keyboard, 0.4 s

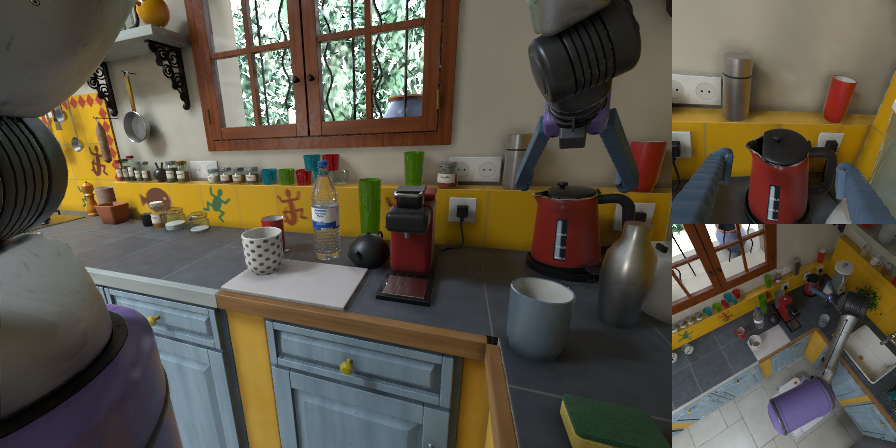R 521 130 687, 55 50 67, 79 -6 -61, 154. Camera 404, -1 29 96, 100 5 0

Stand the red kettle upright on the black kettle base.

esc
